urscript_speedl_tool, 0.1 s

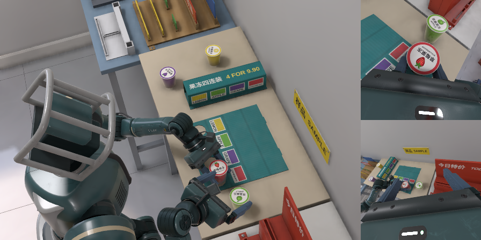R -2 1241 702, 60 50 63, 69 7 -72, 110. L -26 1554 935, 55 64 -53, -69 -1 -72, 51. Base. Camera 1594, -8 80 60, 100 10 0

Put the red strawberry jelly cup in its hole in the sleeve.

speedl(in_tool([0.000, 0.000, 0.000, 0.00, 0.00, 0.00]), a=5) # right
rq_move(0) # right
speedl(in_tool([-0.036, 0.006, 0.025, 0.00, 0.00, 0.00]), a=5) # left
rq_move(140) # left
set_base([0.000, 0.000, 0.00])
